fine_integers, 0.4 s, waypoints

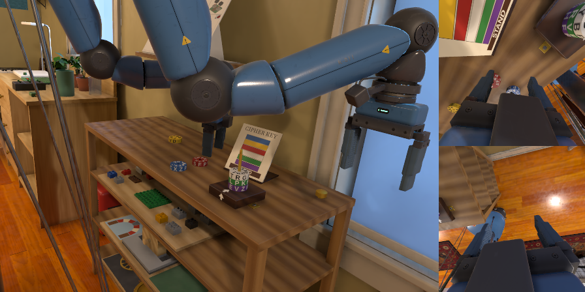R 452 -451 207, 0 0 -100, 0 -100 0, 94. L 505 54 84, 0 5 -100, -89 -45 -2, 75. Base. Camera -98 -678 399, 62 72 -31, 77 -63 8
45170,-45114,20664,31410,-1,28,9400,50490,5438,8431,-26419,16204,464,7481,0,0,0

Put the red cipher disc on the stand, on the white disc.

45165,-45092,20671,31402,-1,28,9400,52258,13892,5784,-28730,12733,-38,7481,6,-12,-2
